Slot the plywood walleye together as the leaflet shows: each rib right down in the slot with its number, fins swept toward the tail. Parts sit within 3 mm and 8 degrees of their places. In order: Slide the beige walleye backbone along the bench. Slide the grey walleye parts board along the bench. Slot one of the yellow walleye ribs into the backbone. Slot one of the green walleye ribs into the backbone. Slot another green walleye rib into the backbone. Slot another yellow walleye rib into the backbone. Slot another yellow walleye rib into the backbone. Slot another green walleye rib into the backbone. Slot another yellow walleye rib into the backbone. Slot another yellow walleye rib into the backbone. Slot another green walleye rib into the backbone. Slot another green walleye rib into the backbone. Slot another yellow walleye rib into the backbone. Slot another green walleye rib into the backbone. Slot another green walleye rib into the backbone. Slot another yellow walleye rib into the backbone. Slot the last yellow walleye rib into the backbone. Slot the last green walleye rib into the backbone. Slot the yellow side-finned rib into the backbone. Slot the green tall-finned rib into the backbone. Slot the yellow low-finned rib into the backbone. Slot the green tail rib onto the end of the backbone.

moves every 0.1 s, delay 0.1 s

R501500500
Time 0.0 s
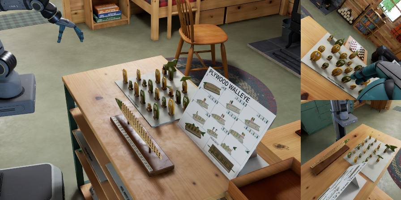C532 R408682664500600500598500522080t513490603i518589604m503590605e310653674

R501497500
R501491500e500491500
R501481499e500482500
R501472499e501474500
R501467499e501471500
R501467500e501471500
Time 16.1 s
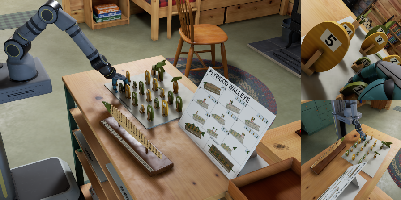C532 R459760685500600500590499544028t511518605i518559605m503560606e386654678

R480501491t502500500i499497500m500496499
R481501491
R482501492t502501500m500496499
R484501492
R486501493t502501499
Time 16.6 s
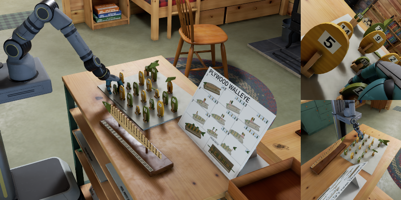C532 R452760682501600500590499544028t512519605i517558605m503560606e383651676

R488501494i500498499m500496498
Ri500499499
R495501497
Rt499499500m500498499
Rt499505500i500496500
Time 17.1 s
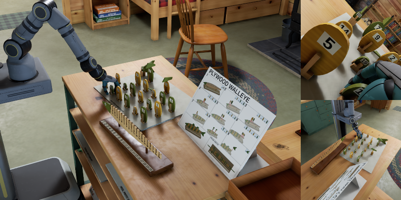C532 R449760680500600500590499544026t514520604i517558605m503560605e382650675

Rt500511498i500492499m500495499
Rt501517496i500488497m501493498
R500500500
Rt501511497i500489497m500493499
hold
hold
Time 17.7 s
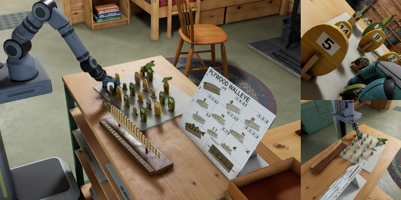C532 R449760680500600500590500544018t513526603i518556605m503558605e382650675

Rt501512496
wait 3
Rt501508497i500493498m500495498
Rt500502500i500498500m500499500
Rt500499500i500501500m500501500
Rt500499500i500501500m500502500
Rt500498500i500502500m500502500
Rt500497500i500502500m500502500
Rt500493501i500507500m500506500
Rt500491501i500509500m500508500
Rt500492501i500509500m501508500
Rt500494501i500507500m501506500
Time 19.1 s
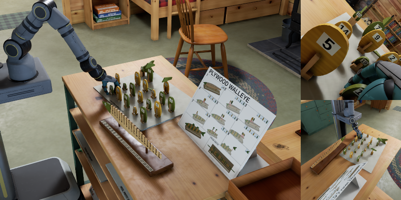C532 R449760680500600500590500544032t513519604i518563605m503564605e382650675

Ri499505500
Ri499500500m500501500
R500498500t500498500i500497500m500497500
R500489499t500497500
R500478499m500497500
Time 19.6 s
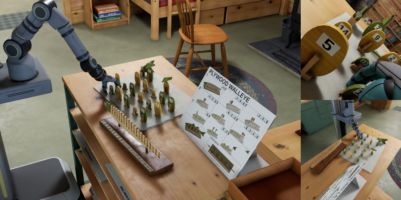C532 R449760680500600500590500544039t513515605i517566605m504567605e381650676

R500465500t500499500
R500458500
R500456500
R500459500
R500466500
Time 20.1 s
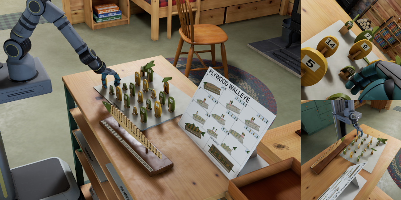C532 R448745680500600500590500544039t513513605i518565605m504565605e372643680

R500474500
R501484500
hold
R501497500
hold
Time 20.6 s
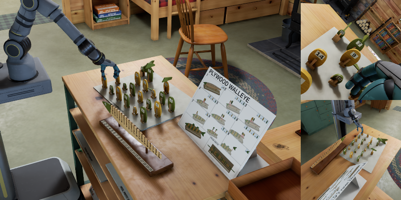C532 R449738680500600500590500544039t513513605i518565605m504565605e369641681

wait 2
Ri500501501m500498500
Rt500494501i499508502m500490495
Rt500485501i497516501m500479482
Rt500479499i495521498m501474467
Rt500481498i496516497m502481465
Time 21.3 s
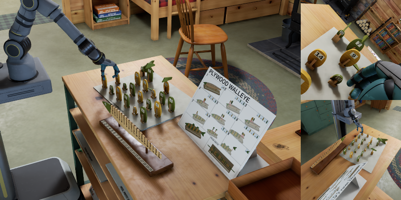C532 R449738680500600500590500544051t512498605i514583606m504541581e368641681

Rm501491477
hold
Rm500500495
Rt500502501i500499500
R503499498500503500500t500510501i499494501
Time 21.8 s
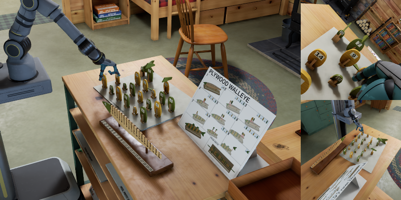C532 R449738680500600500590500544060t512490603i513588604m505536564e368641681

R509498495501507500500t500516501i499489501
R515498492501513500500t501512501i500486501
R520499490502518500500t500509500i500487500
R524499488502522499500i500495500
R525499487502524499500t500501498i500496500
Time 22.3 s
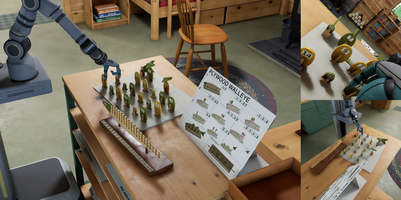C532 R454737677500600502596499528036t513506605i512571605m505537563e371642682

R525499487502525499500t500496499i500498500
R524499488502525499500t501502501i501492500m500500499
R523500488502525499500t500502500i500499500
R523499489502525499500t500505500i500497500
R522500489502525499500t500511499i500492499m500500498
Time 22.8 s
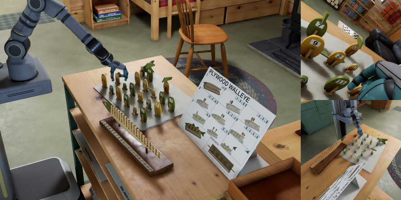C532 R464737672502600505600498491031t513508605i513567605m505537562e376645686

R522499489502526499500t500501500i500502500m500500501
R522499488502526499500m500500501
R523499488502526499500
R523499488501525499500t500498500i500503500
R523500489501525499500
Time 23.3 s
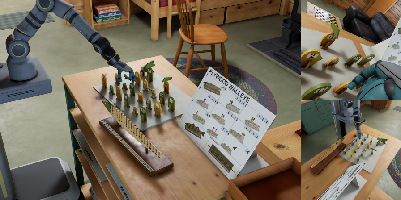C532 R472737668505600507592499460031t513509605i513569605m505537563e383652699

R523500489501525499500
R524500489502526499500
R524501488502525499500
R524503488502525499500
R522505489501523499500
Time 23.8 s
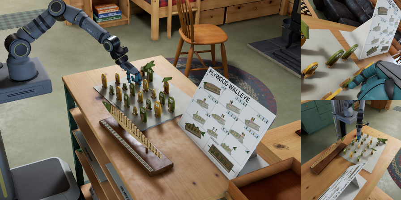C532 R481738663507599507573500432032t513508605i513570605m505537563e391667710

R520508490501520499500
R515512493501516499500
R509516495501511499500
R504514497
R501509499
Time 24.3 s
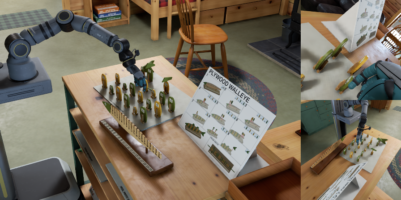C532 R487742660510599507557500418032t513508605i513570605m505537563e397678711

R500504500500501500500
hold
hold
hold
R499506499
R499513498
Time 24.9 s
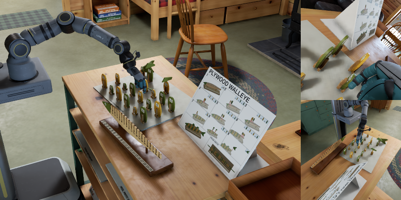C532 R487744660510599507556500417032t513508605i513570605m505537563e397679711

R498519498
R499521498
R499518499
R499515499
hold
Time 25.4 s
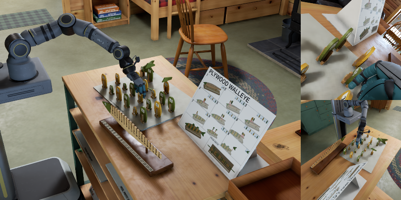C532 R487751660510599507556500417032t513508605i513570605m505537563e398682711

hold
hold
Rt500502500i500497500
Rt500508500i500492500
Rt500501500i500497500
Rt500507499i500494499m500500499
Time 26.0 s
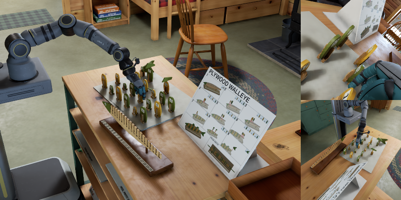C532 R486752660510599507556500417026t513512605i513564605m505537563e398682711

Rt501513498i501489498m500500497
Rt501520496i502482496
Rt501519496m500500497
Rt501520496i502483496m500500497
hold
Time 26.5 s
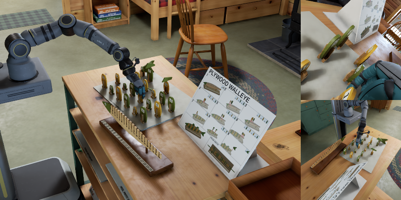C532 R486752660510599507556500417021t513515604i513561605m505537559e398682711

Rm500500497
hold
hold
R501486499t502520495m500500498
R501472499500499499500e496491503
R500458499500495499500e492478500
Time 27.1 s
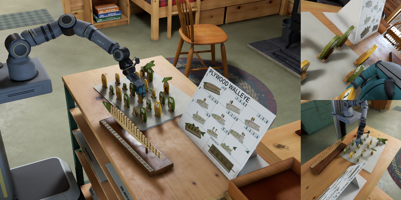C532 R487748660510599507557500418021t513515604i513561605m505537555e398681711

R499451498500489499500m500501498
R496452495500483500500
R494457491500478500500
R490465486500475500500
R487471482500474500500
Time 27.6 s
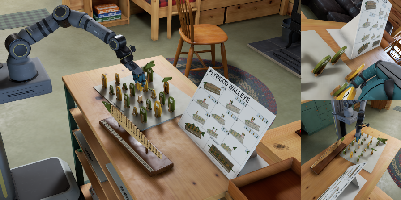C532 R485732658509599509573500432021t513516604i513561605m505538553e393667706

R483478479500473500500
R482484477500473500500
R481489476500473500500
R481492475500473499500
R481495475500473499500
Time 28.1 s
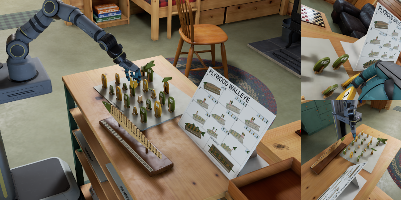C532 R478726649505599511592500462021t513516604i513561605m505538553e387654689

R480497475500473499500e494493464
R481499474500473499500
R481499475500473500500
R481500474500473500500
R480499474500473500500
